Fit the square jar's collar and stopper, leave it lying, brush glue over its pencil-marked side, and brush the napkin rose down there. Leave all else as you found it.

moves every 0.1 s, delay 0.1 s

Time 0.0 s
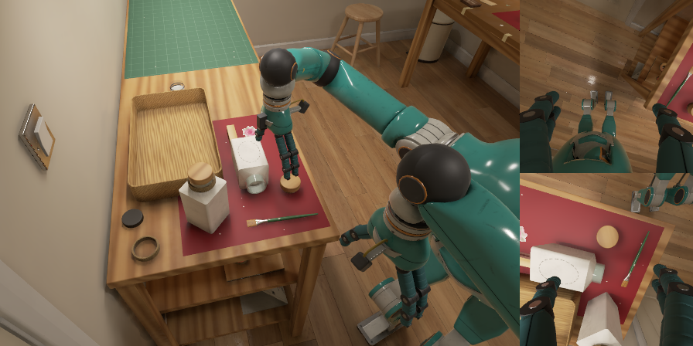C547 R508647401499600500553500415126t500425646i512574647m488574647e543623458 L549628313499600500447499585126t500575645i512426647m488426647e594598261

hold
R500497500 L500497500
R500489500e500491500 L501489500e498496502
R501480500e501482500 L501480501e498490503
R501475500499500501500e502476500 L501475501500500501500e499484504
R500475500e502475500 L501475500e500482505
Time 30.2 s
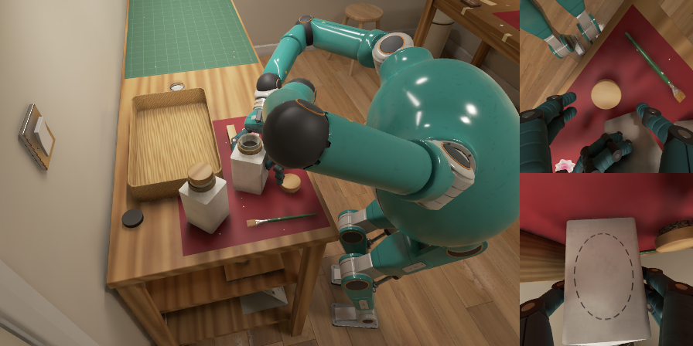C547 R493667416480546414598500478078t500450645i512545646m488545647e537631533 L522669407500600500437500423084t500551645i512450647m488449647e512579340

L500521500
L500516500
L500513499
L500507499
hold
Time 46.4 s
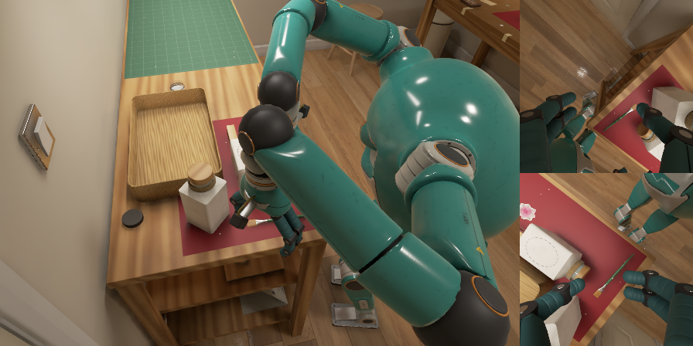C547 R515643388512598518579501439046t500465634i512528630m488529631e525582449 L504633336500600500419500559085t500552645i512450646m488449647e554594285

R502508491496517504500t500500504i500496499m500496499
R501510491496518504500t500494504i500500501m500499500
R499512492496518504500t500500497
R498515493497517504500t500503495i500501500
R496517494498517505500t500504496
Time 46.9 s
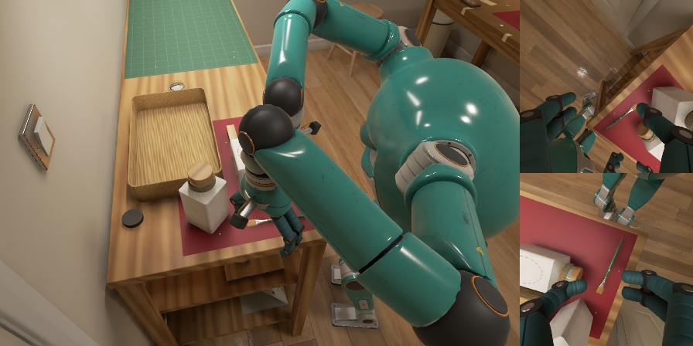C547 R516648382510599507555501417042t500468631i512527631m488527631e525581450 L504633336500600500419500559085t500552645i512450646m488449647e555594285

R496519493498517505500t500502499
R495520494497518505500t500502500
R494521495498517505500
R494518496499514504500
R496513497499510503500
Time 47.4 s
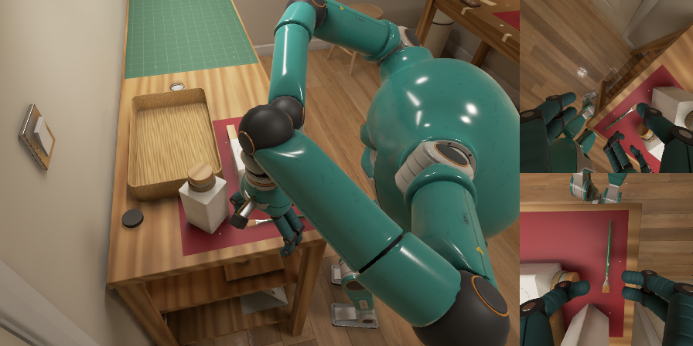C547 R513659379503600502526501403038t500471629i512526630m488527631e525582449 L504633336500600500419500559085t500552645i512450646m488449647e555594285

R498508498499506502500
R499505499499504501500
hold
hold
R499500500
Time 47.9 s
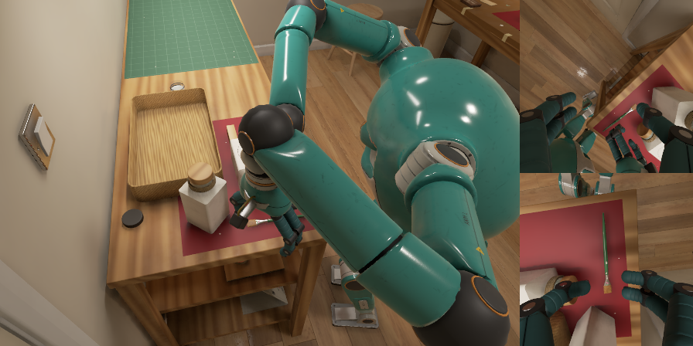C547 R512662378500600500517500401038t500471629i512526630m488527631e525582448 L504633336500600500419500559085t500552645i512450646m488449647e555594285

hold
R500500500
hold
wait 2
R500511500t500505500i500495500m500495500
R500523500
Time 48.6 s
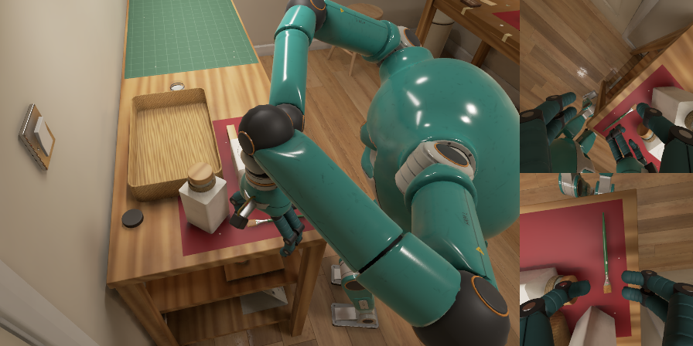C547 R512662378500600500517500402038t500472629i512526630m488527631e525583448 L504633336500600500419500559085t500552645i512450646m488449647e554594285

R500531501m500495500
R500531500t500503500i500495500m500495500
R500531500m500496500
R500529500t500503500
R500524500t500503500
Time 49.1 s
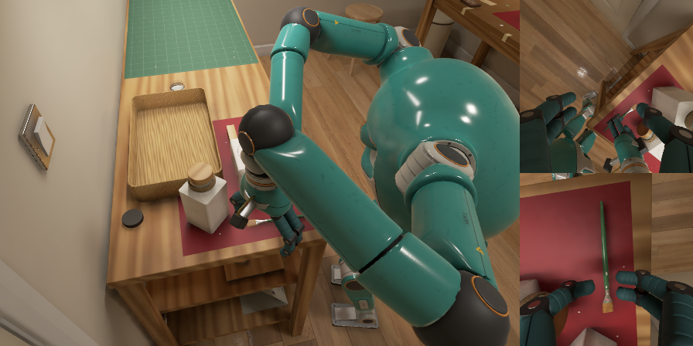C547 R512679378501600500517500402025t500477630i512519630m488519631e522590446 L504633336500600500419500559085t500552645i512450646m488449647e554594285

R499518500t500501499i500499500m500498500
R500514500t500503498i500496499m500496499
R500511500t500500499i500499500m500499500
R500506500t500503499i500498499m500498499
R500502501t500500501i500502501m500502501
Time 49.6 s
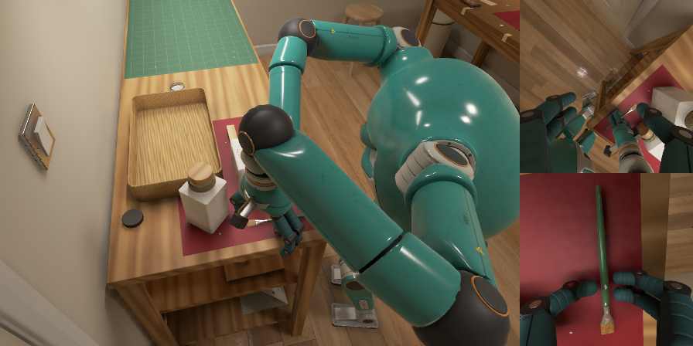C547 R512687378500600500517500402018t500480628i512516629m488516629e521595444 L504633336500600500419500559085t500552645i512450646m488449647e554594285

Rm500503502
Rt500500502i500503502
Rt500504502i500498502m500498502
Rt500505501i500496501m500497501
Rm500496500
Rt500504500i500495500m500495500
R500503501t500503500i500495500m500495500
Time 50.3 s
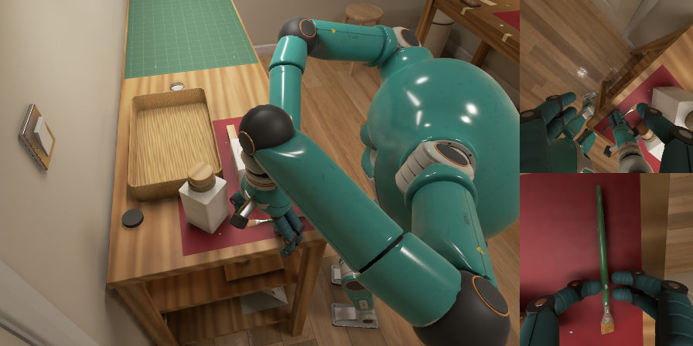C547 R512687378500600500517500402011t500486629i512514630m488514630e521595444 L504633336500600500419500559085t500552645i512450646m488449647e555594285

Rt500503500i500495500
Rt500498500i500498500
Rt500500499i500500499m500499500
Rt500502498i500499499m500499499
hold
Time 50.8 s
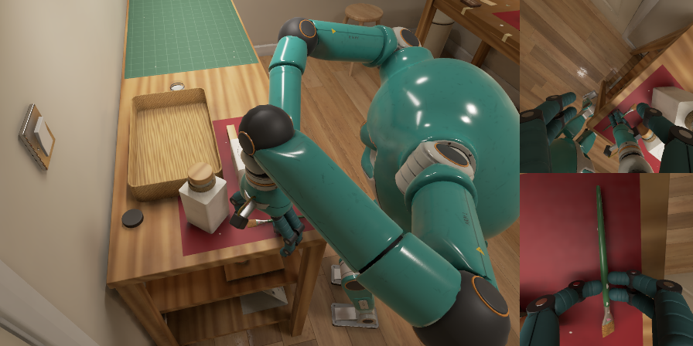C547 R512687378500600500517500402006t500487629i512510630m488510630e521595444 L504633336500600500419500559085t500552645i512450646m488449647e555594285

Rt500503499m500499500
R500499501
R500495501
R500492501
R500491500t500502500i500498500m500498500
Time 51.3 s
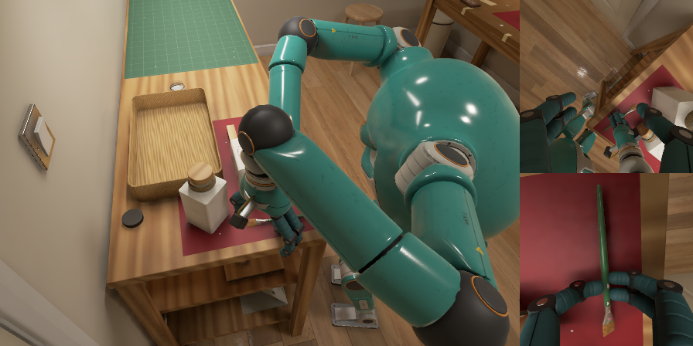C547 R512686378500600500517500402005t500488628i512510630m488510630e521595444 L504633336500600500419500559085t500552645i512450646m488449647e554594285

R500491500m500497499
R500492500i500498499
R500495500t500501500i500498500
Rt500502501i500498501m500498501
Rt500504501i500496501m500497501
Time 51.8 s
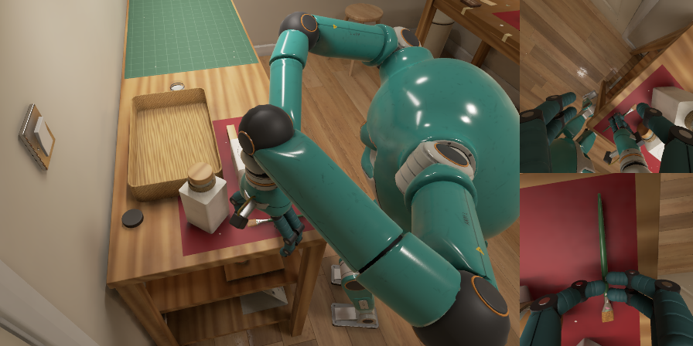C547 R512682378500600500517500402000t500490628i512508630m488508629e522592445 L504633336500600500419500559085t500552645i512450646m488449647e555594285

Rm500496501
Rt500501500i500501500m500500501
Rt500497500i500504500m500504500
Rt500491500i500509500m500509500
Rt500489501i500511500m500511500
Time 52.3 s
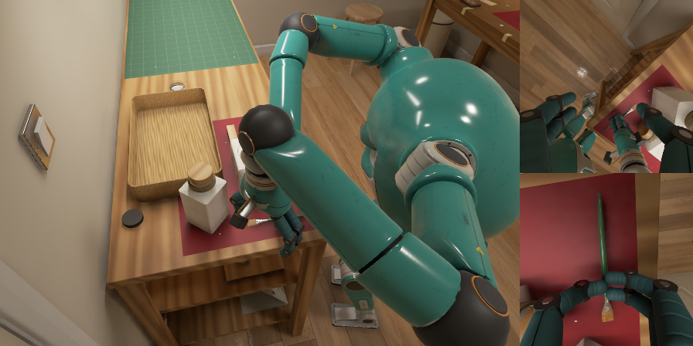C547 R512682378500600500517500402000t500492629i512508630m488507631e522592445 L504633336500600500419500559085t500552645i512450646m488449647e555594285

Rt500491500m500509500
hold
hold
hold
R500501500
R500504500
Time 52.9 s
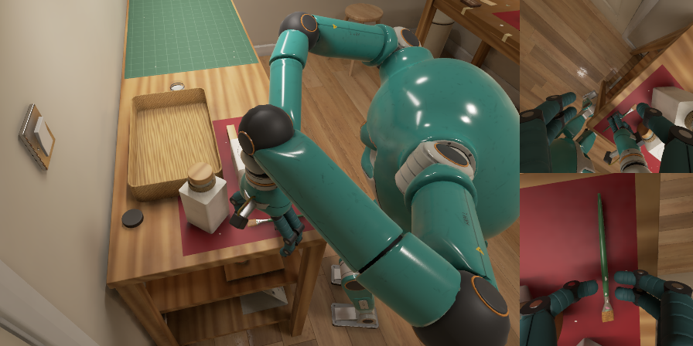C547 R512682378500600500517500402020t500481629i512518630m488518631e522592445 L504633336500600500419500559085t500552645i512450646m488449647e554594285

R500507500
R500508500
R500509500
R500509500
R500508501
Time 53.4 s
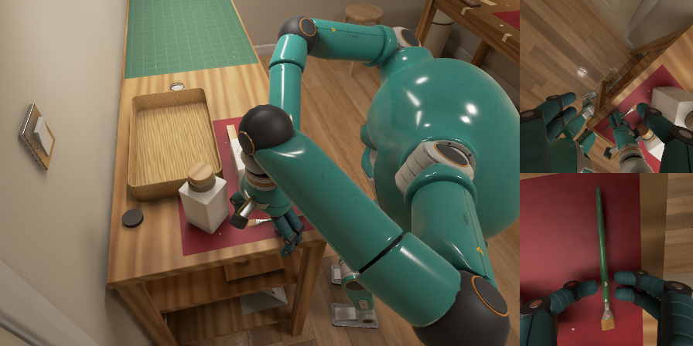C547 R512686378500600500517500402020t500481629i512518630m488518631e521594444 L504633336500600500419500559085t500552645i512450646m488449647e554594285

R500505501
hold
Rt500500501i500501501
R500504501m500501501
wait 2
Rt500505501i500496501m500496501
hold
Ri500496501m500496501
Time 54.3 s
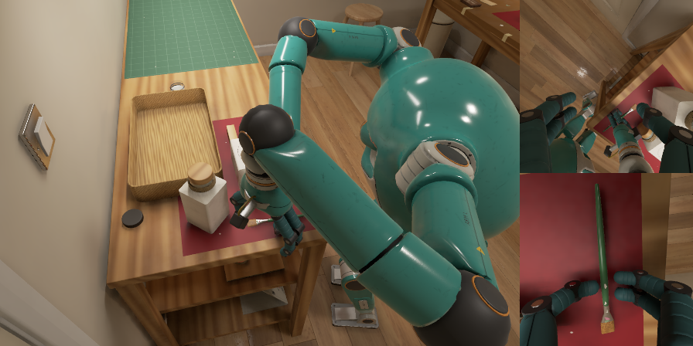C547 R512687378500600500517500402016t500483629i512516630m488516630e521595444 L504633336500600500419500559085t500552645i512450646m488449647e554594285

Rt500503500i500495500m500496500
Rt500503500i500495500m500496500
Rm500496500
Rt500503501i500496501m500496501
Rt500499501i500501501m500501501
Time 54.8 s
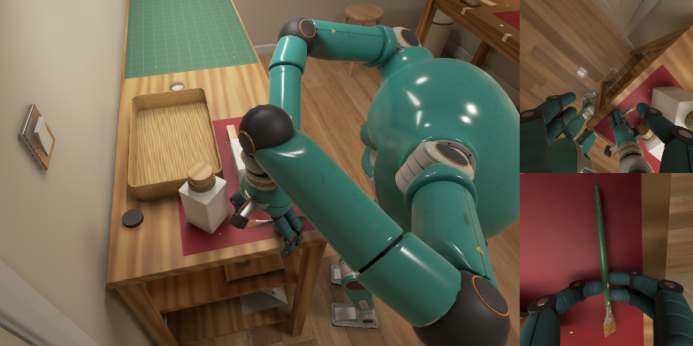C547 R512687378500600500517500402006t500488629i512510630m488511630e521595444 L504633336500600500419500559085t500552645i512450646m488449647e554594285

R500503501t500500499i500499500m500500499
Rt500501498i500499499m500499499
R500502501t500502499i500498499
Ri500498500
hold
R500500501
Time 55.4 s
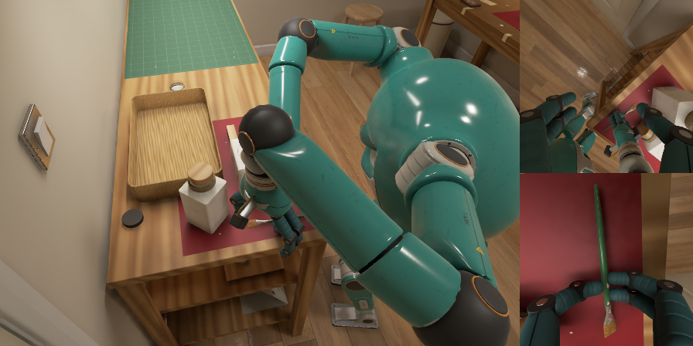C547 R512687378500600500517500402005t500488628i512510630m488511629e521595444 L504633336500600500419500559085t500552645i512450646m488449647e554594285

R500498501
R500496501m500498500
R500494500t500502499i500498499
R500493500
R500493500t500502499i500498499
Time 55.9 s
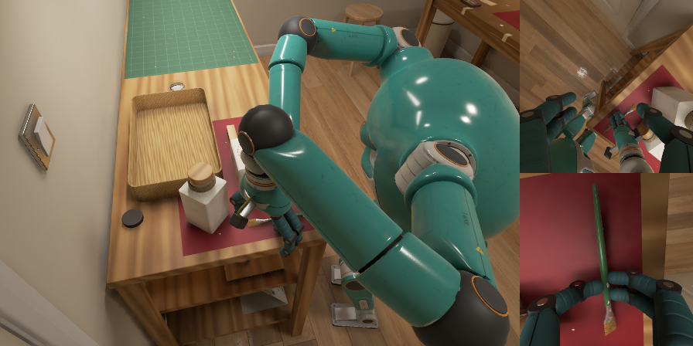C547 R512685378500600500517500402004t500488628i512509630m488510630e521594445 L504633336500600500419500559085t500552645i512450646m488449647e554594285

R500494500t500502500m500499500
R500494500t500501502i500498501m500498501
R500495500t500503502i500497501m500496501
Rt500504501i500497501m500496501
Rt500501500i500499500m500499500
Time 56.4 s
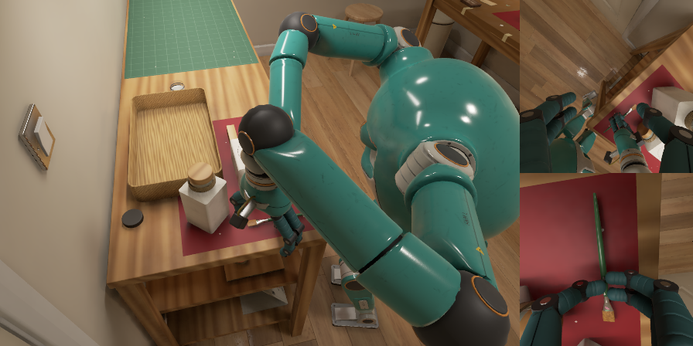C547 R512682378500600500517500402000t500491629i512507630m488508630e522592445 L504633336500600500419500559085t500552645i512450646m488449647e555594285

R500500500t500502498i500498499m500498499
Rt500503498i500497498m500498498
Ri500497499
Rt500502499m500498499
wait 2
Rt500500499i500500499m500501500
Rt500495501i500506501m500506501
Rt500488502i500512501m500511501
Rt500487502i500513501m500512501
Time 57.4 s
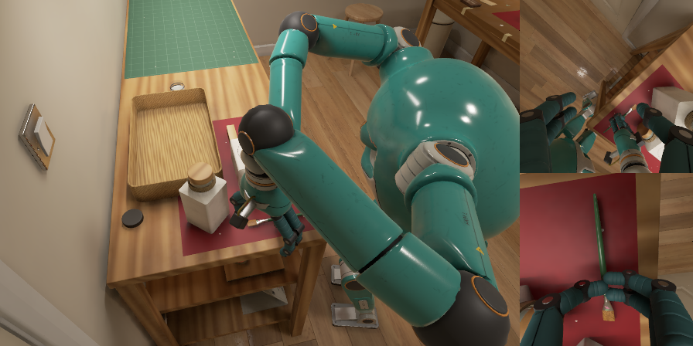C547 R512682378500600500517500402000t500492629i512507630m488507630e522592445 L504633336500600500419500559085t500552645i512450646m488449647e554594285

Rt500491500
hold
hold
hold
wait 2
R500502500
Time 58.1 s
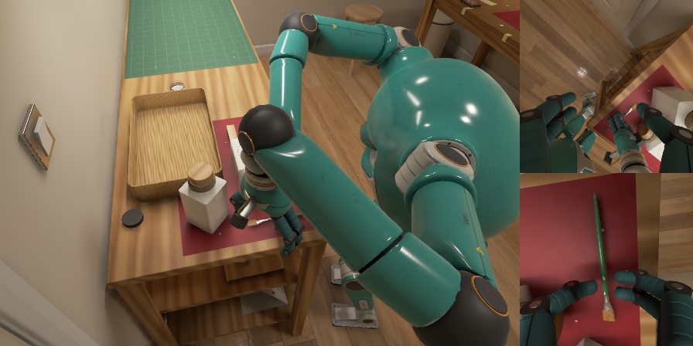C547 R512682378500600500517500402020t500481629i512518631m488518631e522592445 L504633336500600500419500559085t500552645i512450646m488449647e554594285

R500505500
R500508501
R500508501
R500508500
R500508500
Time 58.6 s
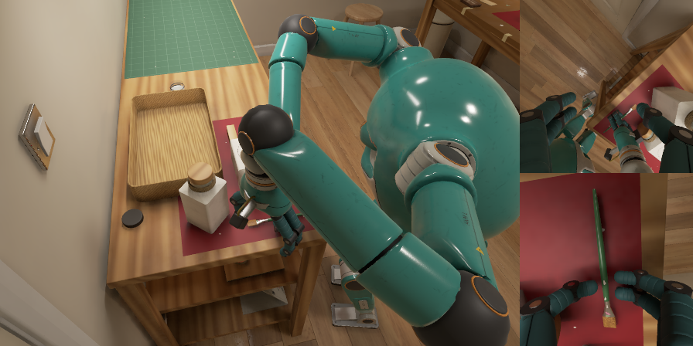C547 R512685379500600500517500402020t500480629i512518631m488518631e521594445 L504633336500600500419500559085t500552645i512450646m488449647e554594285

R500507501
hold
R500502501
hold
Rm500501501
Rt500506500i500495500m500496500
hold
Rm500496500
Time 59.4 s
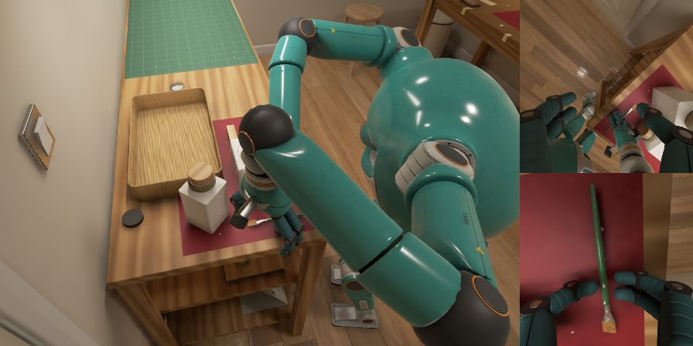C547 R512687379500600500517500402018t500482629i512517630m488517630e521595445 L504633336500600500419500559085t500552645i512450646m488449647e555594285

Rt500503501i500496501m500496501
Rt500502501i500496501m500496501
Rt500503501i500496501m500496501
Rt500504500i500495500m500495500
Rt500500499i500499500m500499500
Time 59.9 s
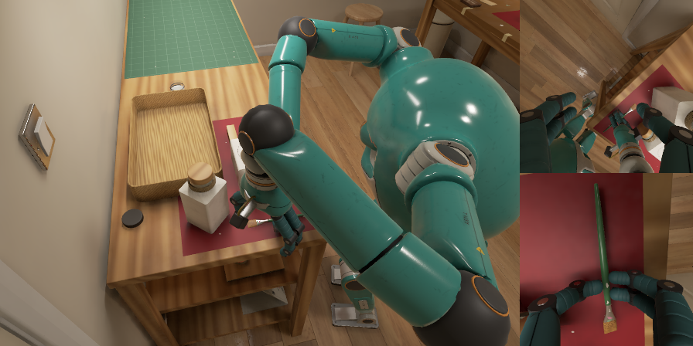C547 R512686379500600500517500402006t500487630i512510631m488511631e521595445 L504633336500600500419500559085t500552645i512450646m488449647e554594285

Rt500502497i500498498m500498498
Rt500505496i500496497m500496497
Rt500507496i500495497m500495497
R500500501
R500498501i500494498
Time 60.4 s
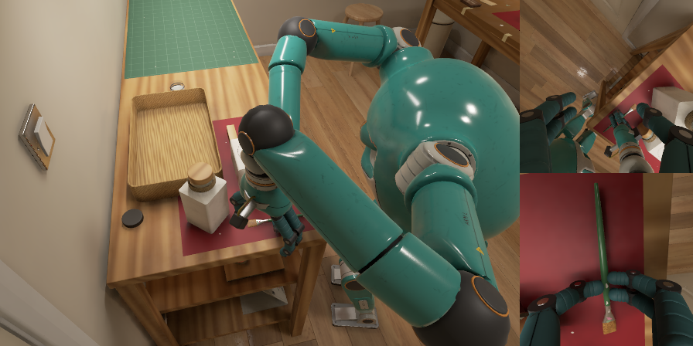C547 R512687379500600500517500402004t500489628i512509630m488510629e521595445 L504633336500600500419500559085t500552645i512450646m488449647e554594285

R500495500m500495498
R500493500t500506497
R500493500
R500494500
R500494500
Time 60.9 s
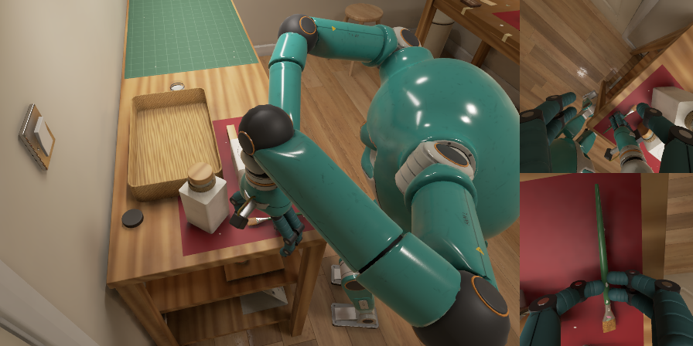C547 R512684379500600500517500402003t500489629i512509630m488509630e521594445 L504633336500600500419500559085t500552645i512450646m488449647e554594285

R500494500
R500495500
hold
hold
hold
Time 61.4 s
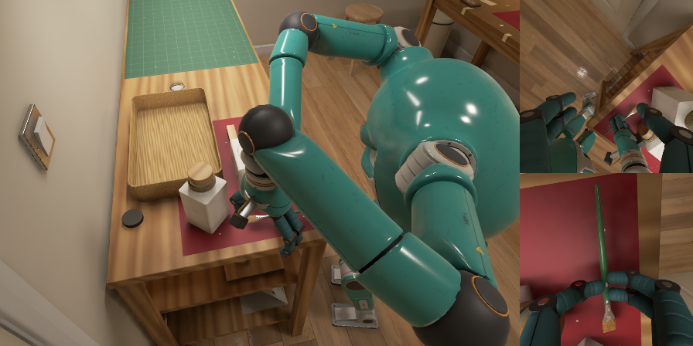C547 R512682379500600500517500402003t500489629i512509630m488509630e522592446 L504633336500600500419500559085t500552645i512450646m488449647e555594285

R500500500
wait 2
Rt500510494i500491495m500492496
Rt500514490i500488492m500489494
hold
Rt500515490i500487492m500488494
hold
Rm500488493
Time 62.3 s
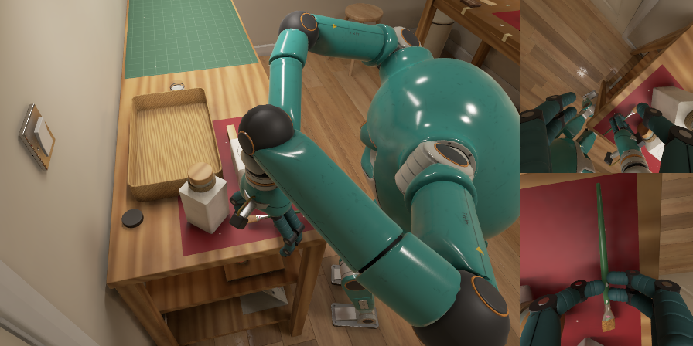C547 R512682379500600500517500402002t500489629i512509630m488509630e522592446 L504633336500600500419500559085t500552645i512450646m488449647e554594285

Ri500486492
hold
R500498500
R500485500
R500471500
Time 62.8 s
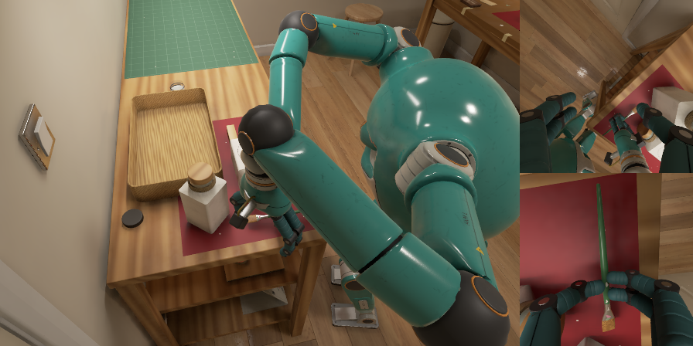C547 R512681379500600500517500402002t500489629i512509631m488509630e522592446 L504633336500600500419500559085t500552645i512450646m488449647e554594285

R500462500
R499458501
R496458509501497499500
R493462519501493497500
R488474533502488494500
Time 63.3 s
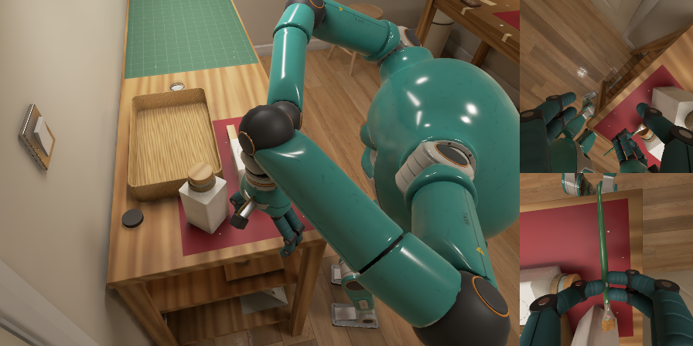C547 R511660381501600501520500402002t500489629i512509631m488509630e524582450 L504633336500600500419500559085t500552645i512450646m488449647e555594285

R484486544503485492500
R481493549503484492500
R481494549503483492500
R482493549503483492500
R482493549503483492500
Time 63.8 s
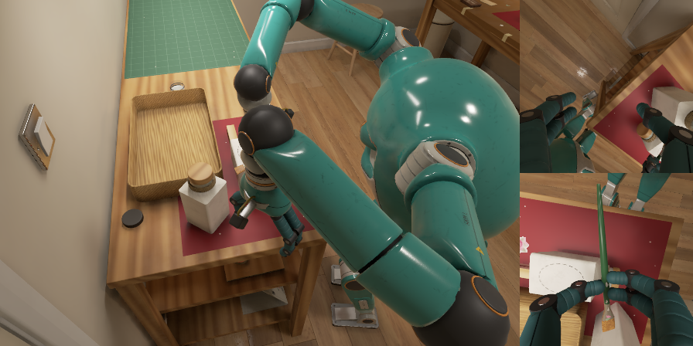C547 R502653406513599507547500412002t500489629i512509631m488509630e520583468 L504633336500600500419500559085t500552645i512450646m488449647e555594285

R481494548504483492500
R479494547505483493500
R478495545506483493500
R477495544506483494500
R476496543506483494500
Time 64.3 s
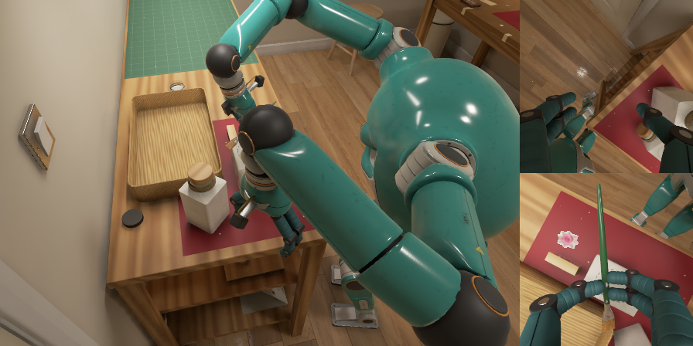C547 R491650431522595521572498431002t500489629i512508631m488509630e519587480 L504633336500600500419500559085t500552645i512450646m488449647e555594285

R476496542506482495500e501499503
R476496542507482495500e503494499
R476495542507483495500e503491495
R475496541507483495500e502494495
R474496541507482497500
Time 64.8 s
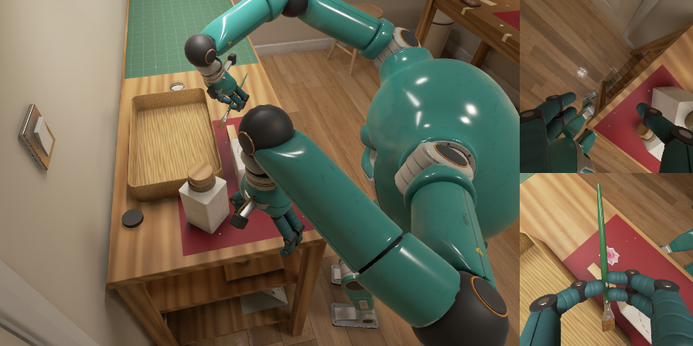C547 R478647455522590539590497456002t500489629i512508631m488509630e519586482 L504632336500600500419500559085t500552645i512450646m488449647e554595285

R473497540508482497500
R472498539508483497500
R471499537508483498500
R471498536508483499500
R471498536509482500500
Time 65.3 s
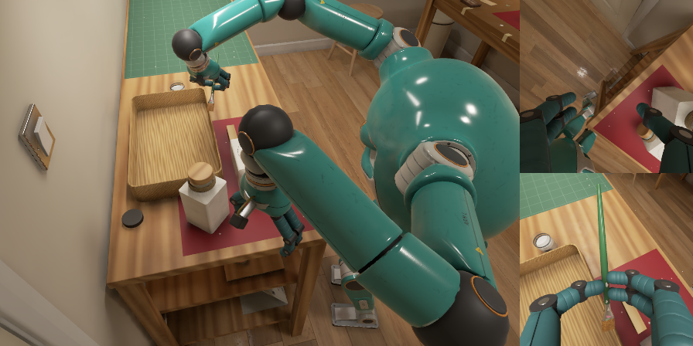C547 R462646476511582556599496486002t500489629i512508631m488509630e519588482 L504633336500600500419500559085t500552645i512450646m488449647e554594285

R470499536509482500500
R469500536508482500500
R469500535508483500500
R468500534508483501500
R467500534508483502500
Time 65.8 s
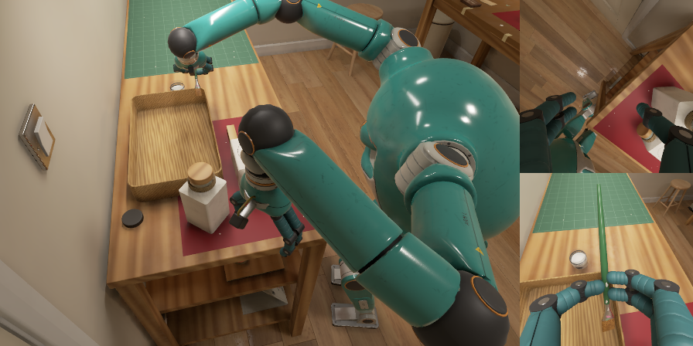C547 R445645496492572569598495517002t500489629i512508631m488509630e518591485 L504633336500600500419500559085t500552645i512450646m488449647e554594285

R466500533508482503500
R465501532508482503500
R464502531507482503500
R463502531507482504500
R463502531507482505500
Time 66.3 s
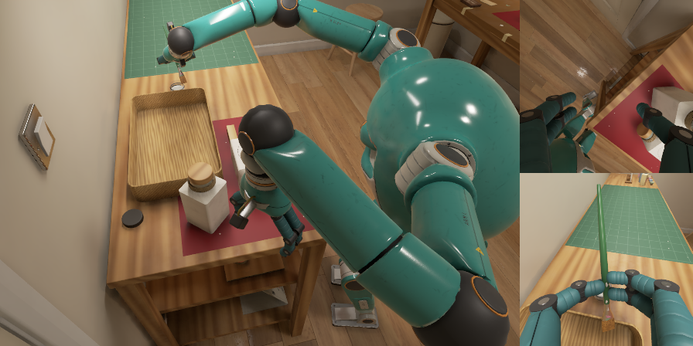C547 R426645513466561572588494547002t500489629i512508631m488509630e517596489 L504633336500600500419500559085t500552645i512450646m488449647e554594285

R465502529507483504500i500486491
R471501524506486503500
R478501518504489503500
R486501510502493503500
R493501505501497502500
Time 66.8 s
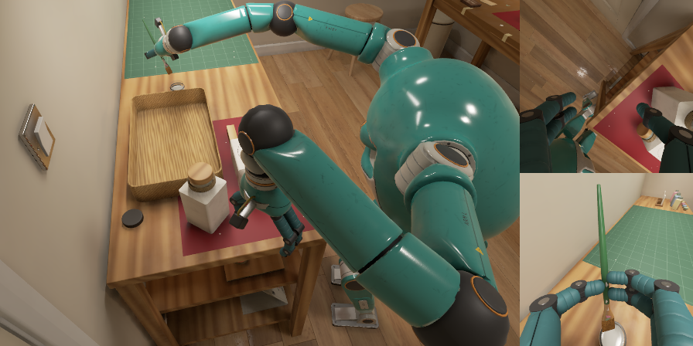C547 R410645526445551567574492566002t500489629i512508631m488509630e516604493 L504633336500600500419500559085t500552645i512450646m488449647e554594285

hold
R499500500500499500500
hold
R500500501
hold
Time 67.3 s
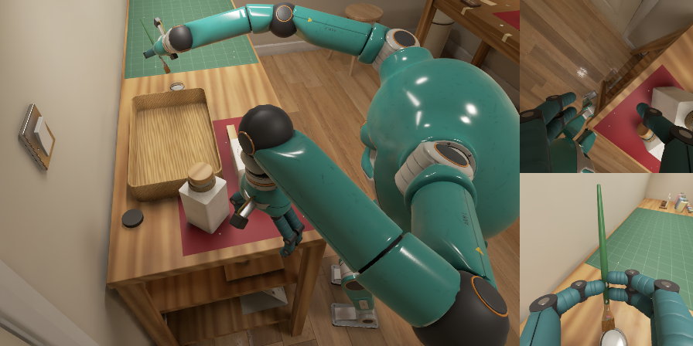C547 R409645527444550566573492568002t500489629i512508631m488509630e515605494 L504633336500600500419500559085t500552645i512450646m488449647e554594285

hold
hold
R502511503501500500500
R504521505502501500500
R507526502
R508522497
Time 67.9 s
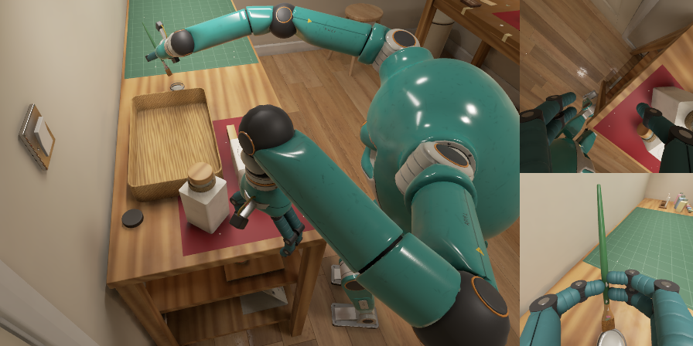C547 R410650528444549567573492568002t500489629i512508631m488509630e515607495 L504633336500600500419500559085t500552645i512450646m488449647e554594285

R509521495e502502508
R509520493e502504508
R509520494
R507517495
R505512496
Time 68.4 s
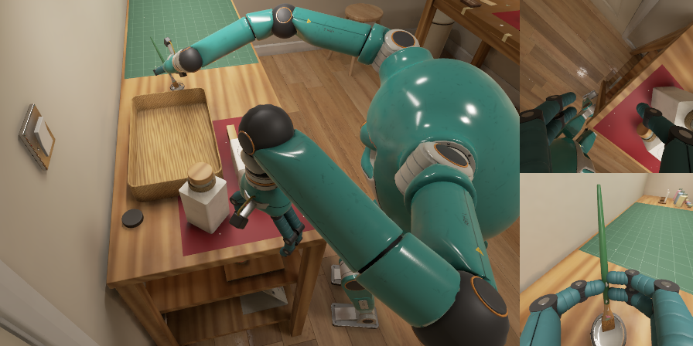C547 R414661525444548567573492567002t500489629i512508631m488509630e516608498 L504632336500600500419500559085t500552645i512450646m488449647e554594285

R501503498
R497492502
R493484505
R491479506
R491480506
